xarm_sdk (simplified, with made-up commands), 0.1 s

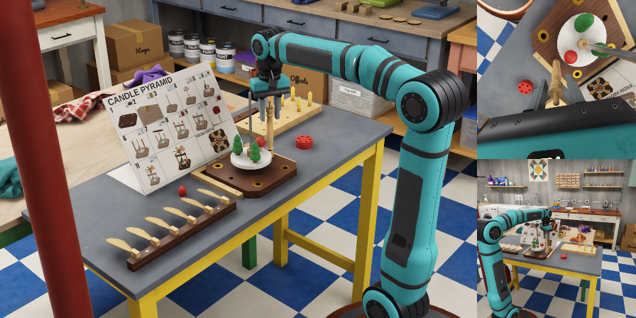R 581 -90 166, 0 0 -100, 50 87 0, 36. Base. Camera -463 1129 904, 61 -63 -48, -73 -68 -3
arm.set_servo_cartesian([581.2, -90.3, 166.2, -180.0, -0.1, 150.1])
arm.set_gripper_position(277)
base.move(0.0, 0.0, 0.0)

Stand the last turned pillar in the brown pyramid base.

arm.set_servo_cartesian([580.9, -91.0, 183.0, -180.0, 0.0, 150.1])
base.move(-0.2, -0.1, 0.0)
